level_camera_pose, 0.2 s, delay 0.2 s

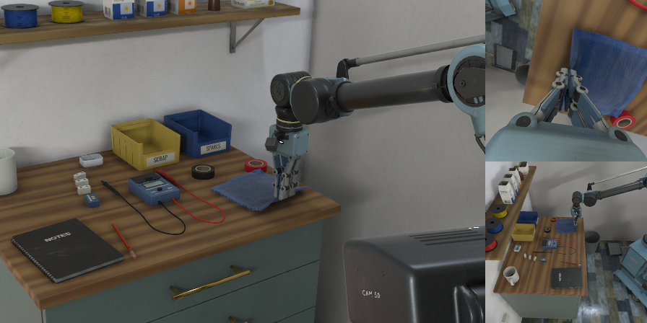R 127 685 1513, -1 100 0, -70 -1 71, 2. Camera 723, 1 38 93, 100 -4 0
R532671628499600500430499571002

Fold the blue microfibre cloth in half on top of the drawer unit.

R535671625499600500430499571001
